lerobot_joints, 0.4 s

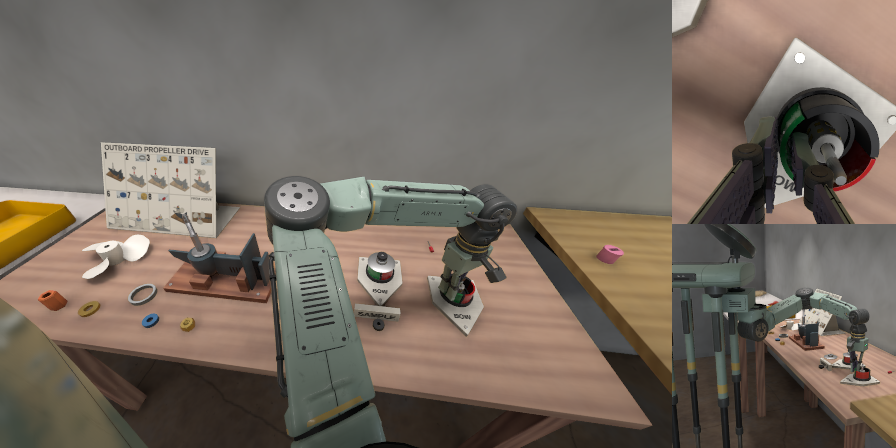R joints -53 107 93 106 -105 -83 -107, 711 -9 55, 0 0 -100, 82 -57 0, 10. Torso joints 619. Base. Camera 230 44 561, 68 40 -61, 51 -86 0
{"j1.pos": -52.6, "j2.pos": 106.6, "j3.pos": 93.1, "j4.pos": 106.2, "j5.pos": -105.2, "j6.pos": -82.5, "j7.pos": -107.4, "grip.pos": 8, "t1.pos": 618.6, "forward.pos": 0.0, "left.pos": 0.0, "turn_left.pos": 0.0}

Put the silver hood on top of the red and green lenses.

{"j1.pos": -54.0, "j2.pos": 108.8, "j3.pos": 88.8, "j4.pos": 105.2, "j5.pos": -108.6, "j6.pos": -86.2, "j7.pos": -106.0, "grip.pos": 8, "t1.pos": 618.7, "forward.pos": -0.1, "left.pos": 0.0, "turn_left.pos": 0.0}
